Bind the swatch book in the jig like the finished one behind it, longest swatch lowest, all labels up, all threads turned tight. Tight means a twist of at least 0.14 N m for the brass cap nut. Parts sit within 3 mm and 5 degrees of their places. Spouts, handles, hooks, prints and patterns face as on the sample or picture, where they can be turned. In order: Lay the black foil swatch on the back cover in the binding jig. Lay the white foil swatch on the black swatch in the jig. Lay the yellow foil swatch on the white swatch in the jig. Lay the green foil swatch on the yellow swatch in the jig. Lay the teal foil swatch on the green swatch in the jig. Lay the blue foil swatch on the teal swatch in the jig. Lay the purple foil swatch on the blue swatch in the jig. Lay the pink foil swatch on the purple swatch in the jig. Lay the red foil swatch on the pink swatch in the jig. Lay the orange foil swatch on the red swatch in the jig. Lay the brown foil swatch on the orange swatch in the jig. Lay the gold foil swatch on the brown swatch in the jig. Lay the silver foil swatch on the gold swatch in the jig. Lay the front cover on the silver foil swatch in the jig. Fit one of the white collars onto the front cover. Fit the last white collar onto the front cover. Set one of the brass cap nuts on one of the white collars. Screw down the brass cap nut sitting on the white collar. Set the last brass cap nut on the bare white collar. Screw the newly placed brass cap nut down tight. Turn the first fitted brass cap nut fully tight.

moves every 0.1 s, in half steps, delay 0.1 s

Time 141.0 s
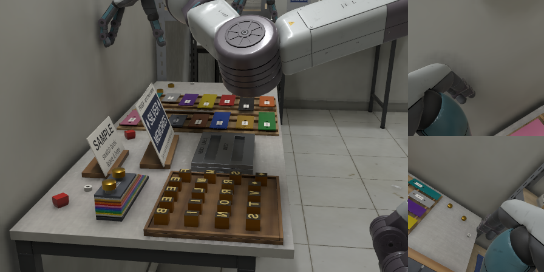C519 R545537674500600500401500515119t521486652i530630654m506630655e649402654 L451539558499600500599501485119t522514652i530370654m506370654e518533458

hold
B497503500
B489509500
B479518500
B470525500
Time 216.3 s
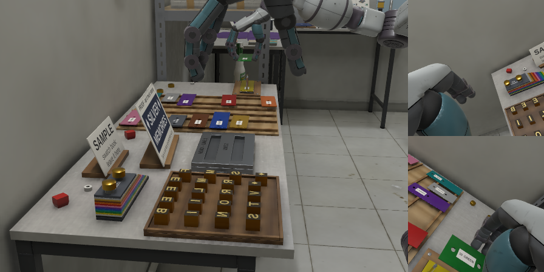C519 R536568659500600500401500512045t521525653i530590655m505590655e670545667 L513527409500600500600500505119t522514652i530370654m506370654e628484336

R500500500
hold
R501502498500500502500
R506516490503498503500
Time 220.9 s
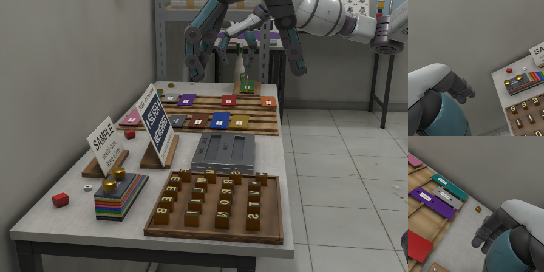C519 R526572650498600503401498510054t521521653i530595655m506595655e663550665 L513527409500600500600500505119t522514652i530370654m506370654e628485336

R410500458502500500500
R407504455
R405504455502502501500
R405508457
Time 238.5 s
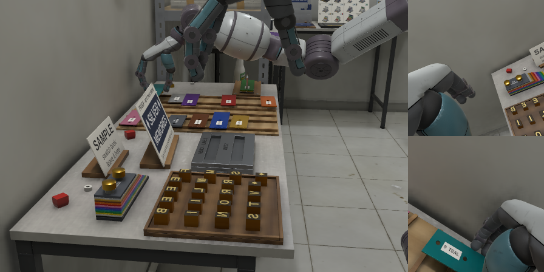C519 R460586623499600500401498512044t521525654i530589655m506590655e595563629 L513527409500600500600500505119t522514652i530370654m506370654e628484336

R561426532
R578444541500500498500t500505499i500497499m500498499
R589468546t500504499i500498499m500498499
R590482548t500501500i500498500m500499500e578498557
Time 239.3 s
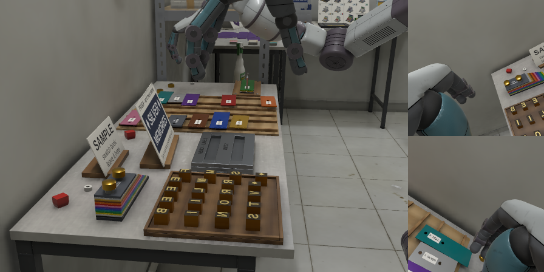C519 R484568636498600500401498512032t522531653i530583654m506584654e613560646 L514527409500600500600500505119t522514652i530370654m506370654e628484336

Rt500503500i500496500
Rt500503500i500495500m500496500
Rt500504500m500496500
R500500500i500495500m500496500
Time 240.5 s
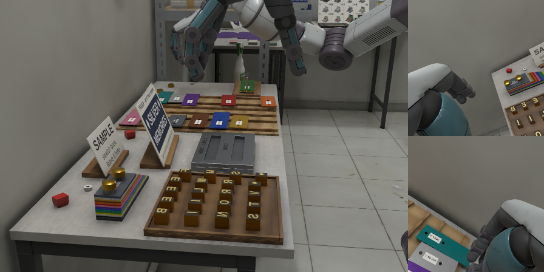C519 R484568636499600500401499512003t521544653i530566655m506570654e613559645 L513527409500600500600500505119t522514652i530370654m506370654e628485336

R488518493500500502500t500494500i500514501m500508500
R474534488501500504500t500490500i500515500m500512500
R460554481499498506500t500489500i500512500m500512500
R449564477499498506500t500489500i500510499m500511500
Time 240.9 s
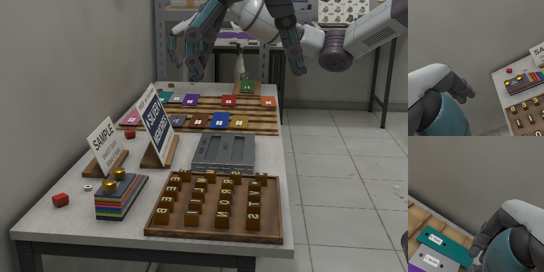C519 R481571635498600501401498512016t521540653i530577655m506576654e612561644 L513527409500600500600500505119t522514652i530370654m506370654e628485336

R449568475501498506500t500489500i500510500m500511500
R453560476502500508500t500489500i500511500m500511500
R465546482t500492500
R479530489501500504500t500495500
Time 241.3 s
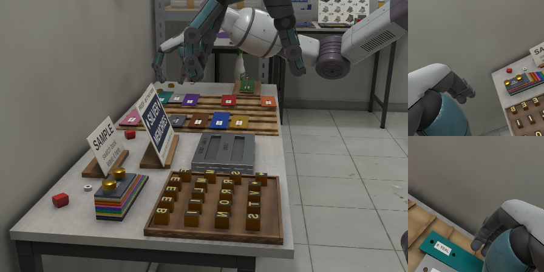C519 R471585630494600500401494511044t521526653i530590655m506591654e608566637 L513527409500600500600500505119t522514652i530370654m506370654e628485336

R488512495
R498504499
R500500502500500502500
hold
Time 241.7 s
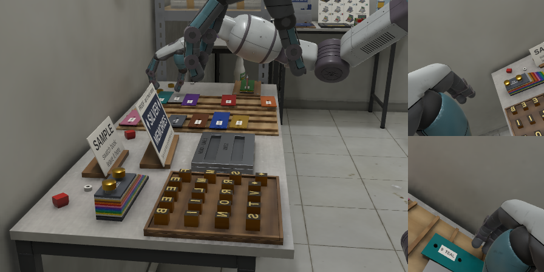C519 R468589628492600501401492511052t521522653i530594654m506595654e606567634 L513527409500600500600500505119t522514652i530370654m506370654e628485336

R500500500
hold
R500506498
R498510499
R498512500500498500500
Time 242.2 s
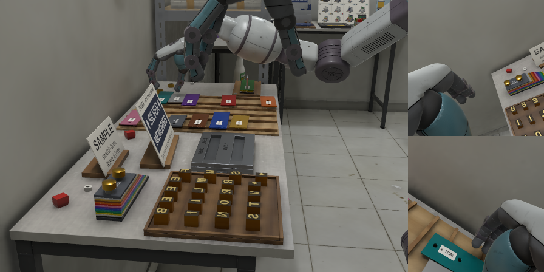C519 R468589628492600501401492511052t521522653i530594654m506595654e607568634 L513527409500600500600500505119t522514652i530370654m506370654e628485336

R500510500
R500508502
R500506500
R500506500
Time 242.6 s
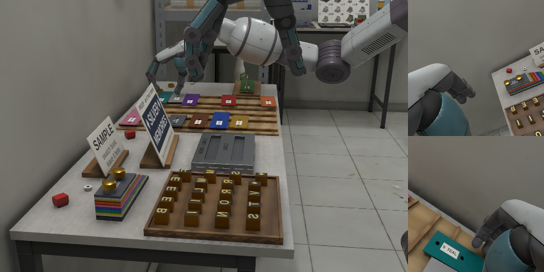C519 R467592628492600501401492510052t521522653i530594654m506595654e607568634 L513527409500600500600500505119t522514652i530370654m506370654e628485336

hold
R500506500
hold
R500506500
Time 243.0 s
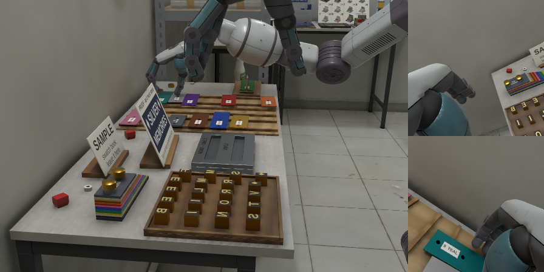C519 R467593628492600501401492510052t521522653i530594654m506595654e607569634 L513527409500600500600500505119t522514652i530370654m506370654e628485336

R500500500
hold
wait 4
R500502500
R502504500
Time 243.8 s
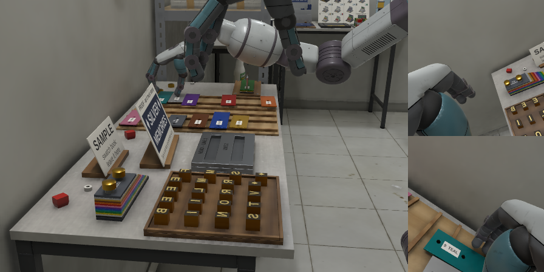C519 R467593628492600501401492510052t521522653i530594654m506595654e607569634 L513527409500600500600500505119t522514652i530370654m506370654e628485336

R510506500
R518506498
R520504499
R518504498
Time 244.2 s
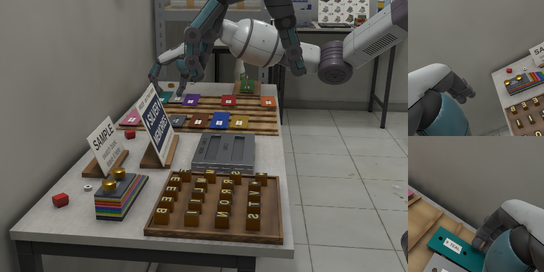C519 R470593628492600501401492510051t521523653i530594654m506595654e609569634 L513527409500600500600500505119t522514652i530370654m506370654e628484336

R512504499t500498500
R508504498
R504496499t500497501
R498490499t500499501i500499500m500499500
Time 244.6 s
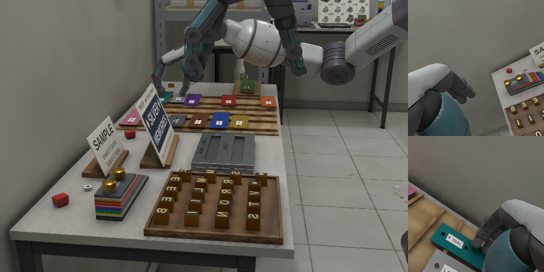C519 R472593628492600501401492510051t521523653i530594654m506595654e611570636 L513527409500600500600500505119t522514652i530370654m506370654e628484336

R481486496499500496500t500503500m500500501
R464490494498500492500i500498500
R457494494500500490500t500501500i500499500m500499500
R464496494500500492500t500499500
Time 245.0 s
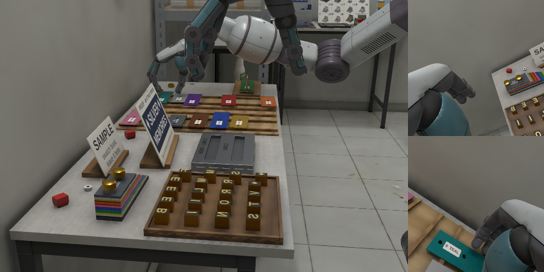C519 R468591627496600500401496510049t521524653i530593654m506595655e606568634 L513527409500600500600500505119t522514652i530370654m506370654e628485336

R479496497
R494498499500500498500
hold
hold
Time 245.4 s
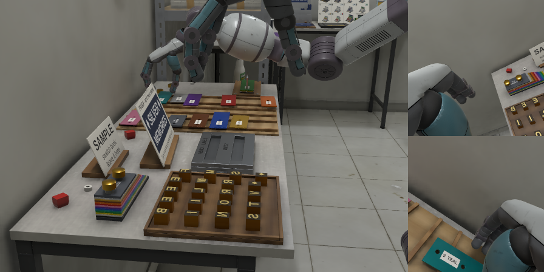C519 R464590627499600500400499510050t521523653i530593654m506593654e600565631 L513527409500600500600500505119t522514652i530370654m506370654e628485336

R510500498503500497500t500499500i500502500m500501500
R519498495505500495500
R531496492506502490500t500499500
R539496492507502488500
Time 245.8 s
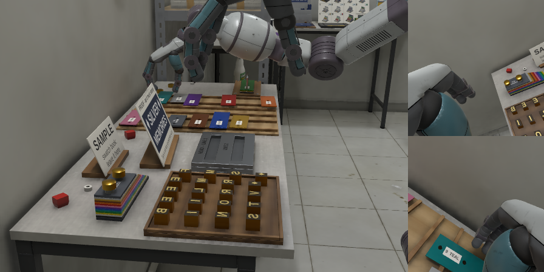C519 R467590626502600502401502510052t521522653i530594654m506594654e600565632 L513527409500600500600500505119t522514652i530370654m506370654e628485336

R533498492506500490500
R523500492504500493500
hold
R504500499
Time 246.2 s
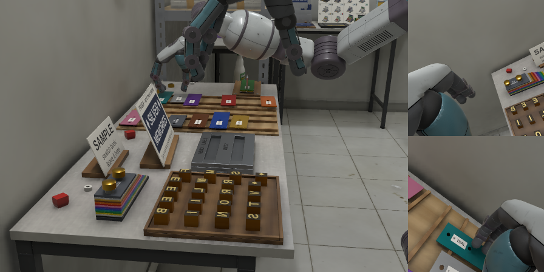C519 R473589625508599506401507511052t521522653i530595654m506594654e602565634 L513527409500600500600500505119t522514652i530370654m506370654e628485336

hold
hold
hold
R498504500
R498508500
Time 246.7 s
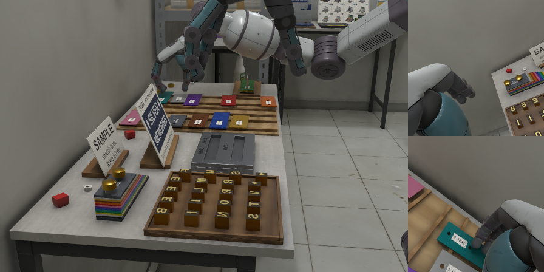C519 R474589625508599506401507511052t521522653i530595654m506594654e603565634 L513527409500600500600500505119t522514652i530370654m506370654e628485336

R500510500
R500510500
R500508500
R500506500
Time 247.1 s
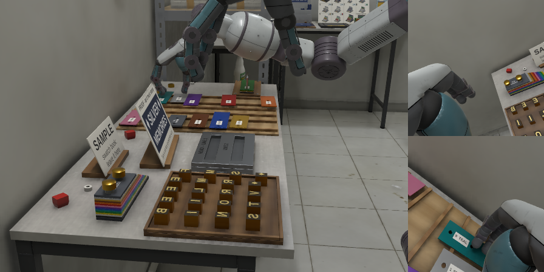C519 R473591625508599506401507511052t521522653i530595654m506594654e603565634 L513527409500600500600500505119t522514652i530370654m506370654e628485336

R500506500
R500506500
R500506500
R500504500
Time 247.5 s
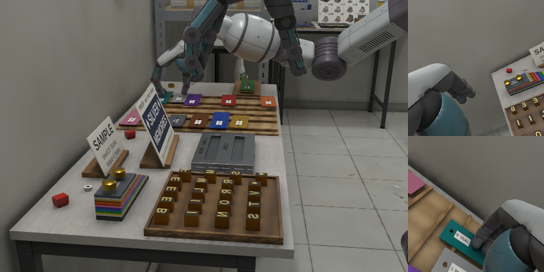C519 R473593625508599506401507511052t521522653i530595654m506594654e603566633 L513527409500600500600500505119t522514652i530370654m506370654e628485336

R500504500
R500504500
R500500500
hold
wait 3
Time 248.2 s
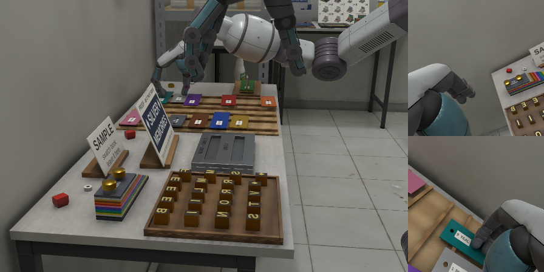C519 R473593625508599506401507511052t521522653i530595654m506594654e603566633 L513527409500600500600500505119t522514652i530370654m506370654e628485336

hold
R498502500i501500500
R498504500
R492504502
R486504501
R482504500i500501501
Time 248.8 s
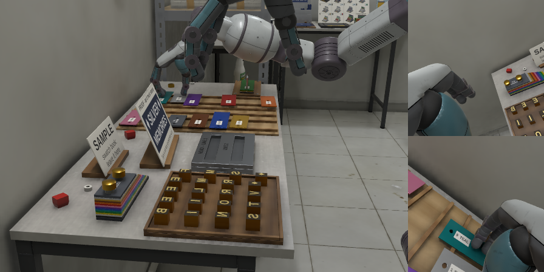C519 R472593625508599506401507511051t521522653i530593654m506594654e603566633 L513527409500600500600500505119t522514652i530370654m506370654e628485336

R484504500i500502501
R488504501
R494502501i500505501
R496496501
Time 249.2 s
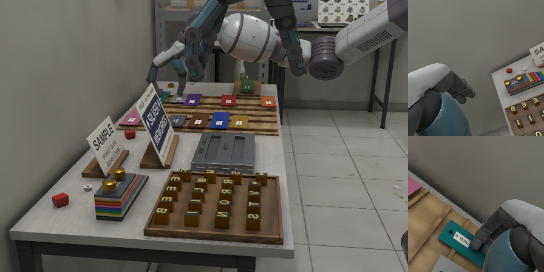C519 R470593625508599506401507511051t521522653i530591655m506594654e600565632 L513527409500600500600500505119t522514652i530370654m506370654e628485336

R496490501t500501500m500499500
R481488505497500505500i499501500
R467488508492500510500i499498499
R462492511491500513500i500498499
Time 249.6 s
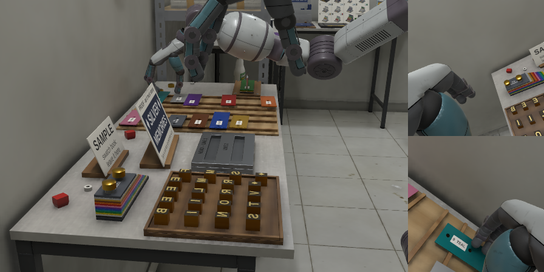C519 R467591626506600505401505511052t521522653i530596655m506594654e599564631 L513527409500600500600500505119t522514652i530370654m506370654e628485336

R465496509493500512500
R481498505496500509500
R494498501
hold
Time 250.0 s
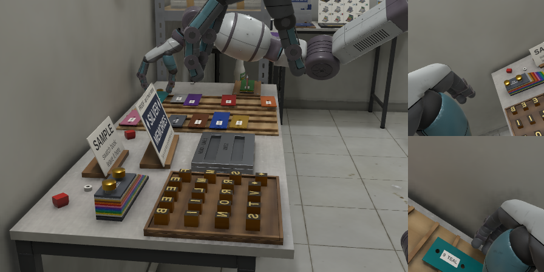C519 R461590627499600500401499511050t521523653i530594654m506593654e596564630 L513527409500600500600500505119t522514652i530370654m506370654e628485336

R500500500
R500502500
R500510498
R500520498501502498500
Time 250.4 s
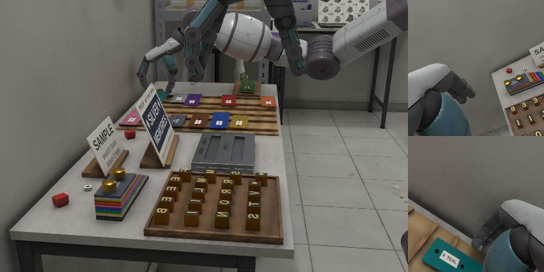C519 R461590627498600500401498511050t521523653i530594654m506593654e597564630 L513527409500600500600500505119t522514652i530370654m506370654e628485336

R500524498
R500524500500502500500
R500516500
hold
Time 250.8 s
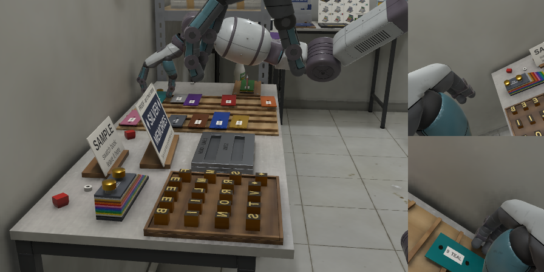C519 R461595627499600500401499512050t521523653i530594654m506593654e597565629 L513527409500600500600500505119t522514652i530370654m506370654e628485336

hold
R500500500
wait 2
R500502500
R500504500
R500504500
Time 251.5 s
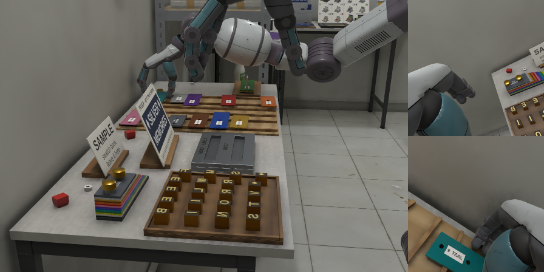C519 R461596627499600500401499512050t521523653i530594654m506593654e597566628 L513527409500600500600500505119t522514652i530370654m506370654e628485336

R500504500
R500504500
R500506500
R500500500
hold
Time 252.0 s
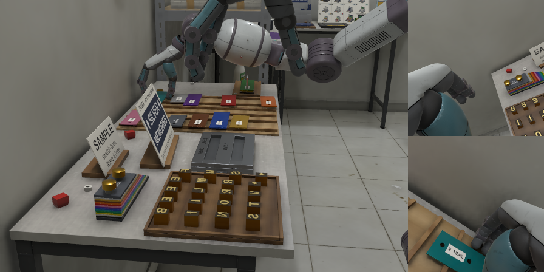C519 R461596627499600500401499512050t521523653i530594654m506593654e597566628 L513527409500600500600500505119t522514652i530370654m506370654e628485336

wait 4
R500504500
R500506500t500501500i500499500m500499500
Rt500505500i500495500m500495500
Rt500508500i500492500m500492500
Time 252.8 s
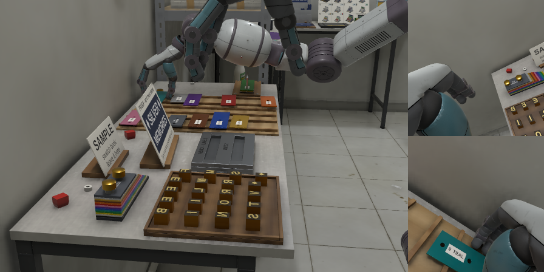C519 R461596627499600500401499512050t521523653i530594654m506593654e597566628 L513527409500600500600500505119t522514652i530370654m506370654e628484336

R498506500t500511500i500490500m500490500
Rt500501500i500501500m500501500
Rt500503499i500501499m500501499
hold
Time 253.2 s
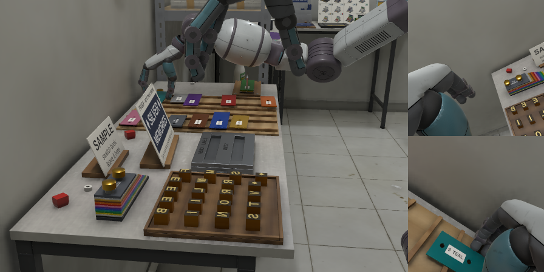C519 R461596627499600500401499512044t521524654i530588655m506588655e597566628 L513527409500600500600500505119t522514652i530370654m506370654e628485336

R500506500t501505499i500498500m500498500
R500502500
hold
R500500500
R500488500t500505500
R500472500
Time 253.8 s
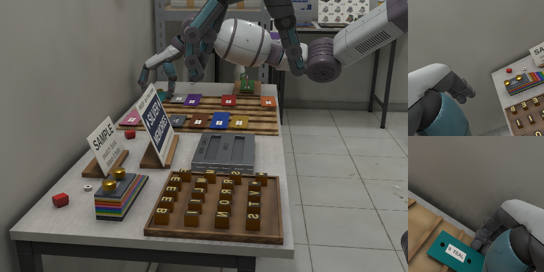C519 R461596627499600500401499512045t521524653i530589655m506589655e597566628 L513527409500600500600500505119t522514652i530370654m506370654e628485336

R502448501
R507430502
R521416509
R537414516
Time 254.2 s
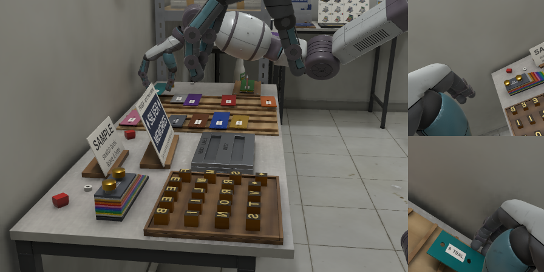C519 R461587627499600501401499512044t521525654i530590655m506589655e596563630 L513527409500600500600500505119t522514652i530370654m506370654e628485336

R558426527
R575444535
R586464541
R592480541
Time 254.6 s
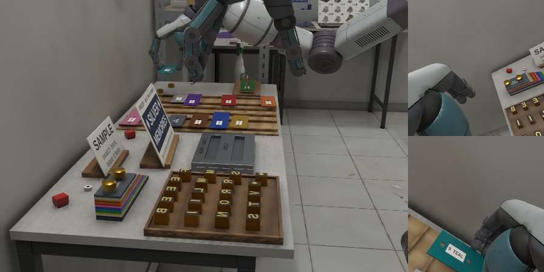C519 R472571632499600501401498512044t521525654i530590655m506589655e603560638 L513527409500600500600500505119t522514652i530370654m506370654e628484336

R595494543
R595500545
R595504545
R595504545
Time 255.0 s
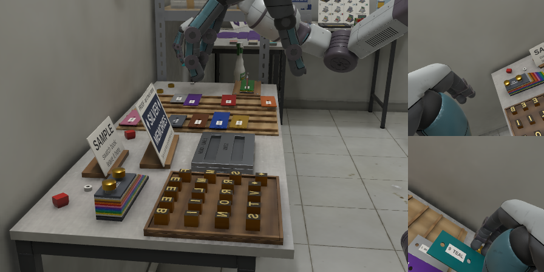C519 R492568641498600501401498512044t521525654i530590655m506589655e620561648 L513527409500600500600500505119t522514652i530370654m506370654e628484336

R595504545
R595504545
R595506543
R595506543
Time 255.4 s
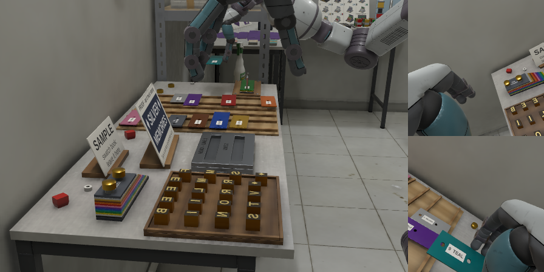C519 R512568650498600501401498512044t521525654i530590655m506589655e641560656 L513527409500600500600500505119t522514652i530370654m506370654e628484336

R588504540
R576502535
R558504527
R540504519
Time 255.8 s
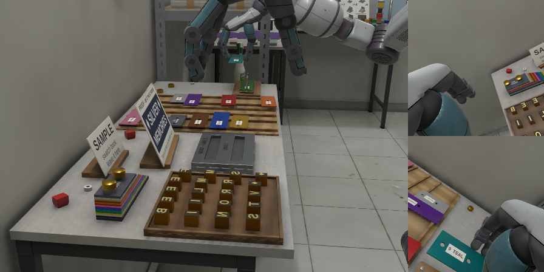C519 R530568658498600500401498512044t521525654i530590655m506589655e661557661 L513527409500600500600500505119t522514652i530370654m506370654e628484336

R521502511
hold
hold
hold
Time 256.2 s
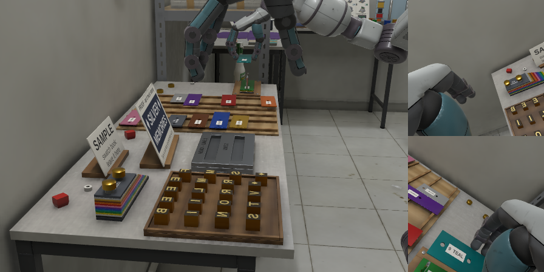C519 R536568661499600500401499512044t521525654i530590655m506589655e667557661 L513527409500600500600500505119t522514652i530370654m506370654e628484336

R508516498500498502500
R514530497503498503500
R516540496
R512538499
